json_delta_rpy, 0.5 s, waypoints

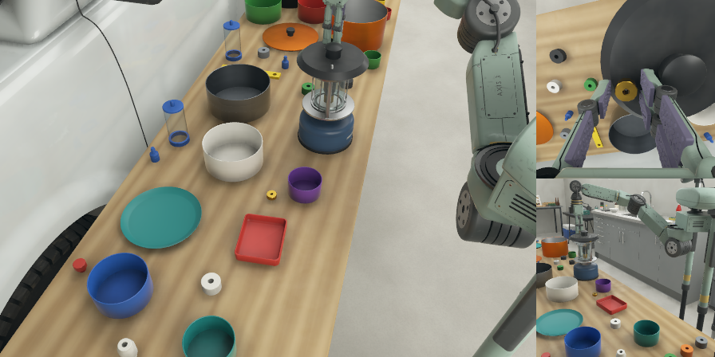R 783 -201 282, 0 0 -100, -34 94 0, 34. Base. Camera 108 636 847, 52 -47 -71, -67 -74 -1

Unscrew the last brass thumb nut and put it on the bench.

{"arm": {"position": {"x": 0.5, "y": 1.0, "z": 0.1}, "rotation": {"roll": 0.2, "pitch": -0.4, "yaw": 34.7}, "grip": 0.15}, "base": {"forward": -0.1, "left": -0.1, "turn_left": 0.0}}
